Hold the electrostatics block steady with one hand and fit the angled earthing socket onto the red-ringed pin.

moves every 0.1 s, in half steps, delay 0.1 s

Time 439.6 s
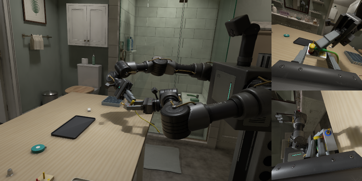C514 R501571475554535424454588508009e537532540 L494578477402513516515499599060e539562398

R503496502502500504500
R507490500500500503500
R511486498499500502500
R508488499
hold
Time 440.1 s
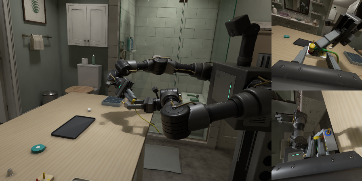C514 R502569475553536424452588508009e537530542 L495576478402512515515499599060e539562399

hold
hold
hold
R503498500
R501502498498498499510
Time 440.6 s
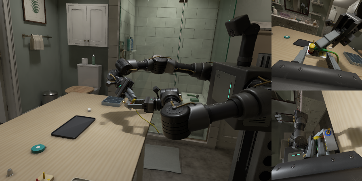C514 R502568475553536423452587508009e537530542 L495576478402511515515499599060e539562399

R500502500498498499507
hold
hold
hold
R498496506
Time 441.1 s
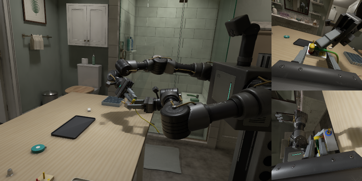C514 R502569475554536424453588507016e537530542 L495576478402512515515499599060e539562399

R492494514
R482488527
R475480536 L498500499
R468462546 L488502486502492497500
R465446549500500500540e501492506 L476504469503482492500
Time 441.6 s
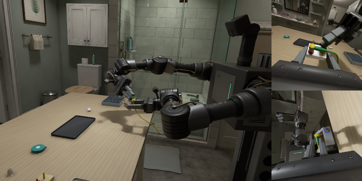C514 R498566480554535424453588507016e537530542 L495577478402512515515499599060e539562399

R471444541500500500540e500492510 L464510452504474488500
R480452530500500500540e500494510 L456512442505468486500
R491470516500500500540 L453512436508466486500
R496486505500500500540 L454514435508464486500
R500496500500500500540 L454516435505464486500
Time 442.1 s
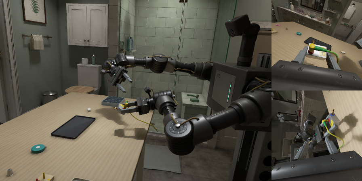C514 R493555488554536424452588508064e538528543 L485579465403523492491494599060e543576397

R501500498500500500539 L456518436505464486500
L456518436506466485500
L456516439506466485500
L458518440506466485500
L458518440505466486500
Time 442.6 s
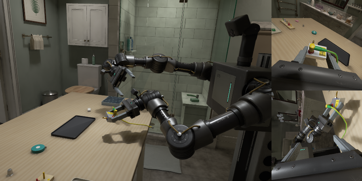C514 R493555488554536424452588508110e538528543 L473584449413537466460492592060e546583400

L458520440505466486500
L459520441505464486500
L459522441506464485500
L461524443506466485500
L461526443505466486500
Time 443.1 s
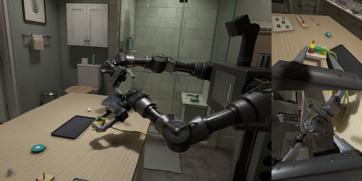C514 R493555488554536424452588508110e538528543 L463590434433549444434495575060e544580406

L460528444507468488500
L458532446504474491500
L460534450504484495500
L464534458501494498500
L470536467
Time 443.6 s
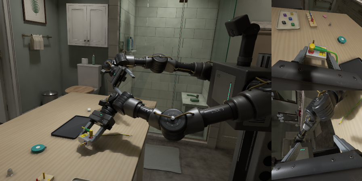C514 R493555488554536424452588508110e538528543 L453599420451557434419499559060e540572411

L479532479
L487530488
L492522494
L497514498
hold
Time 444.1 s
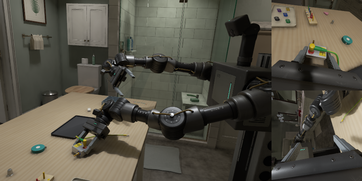C514 R493555488554536424452588508110e538528543 L449607416451557434419499559060e540570411

hold
hold
hold
hold
hold
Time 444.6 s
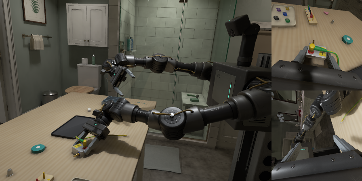C514 R493555488554536424452588508110e538528543 L449607416451557434419499559060e540570412

L500500500500500500516
hold
hold
hold
L502498501
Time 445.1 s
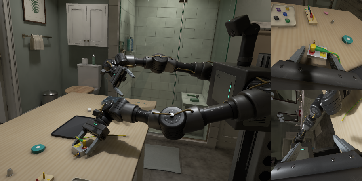C514 R493555488554536424452588508110e538528543 L449607416451557434419499559076e540570412

L505494506
L512486514
L521476529
L531466536
L546452532
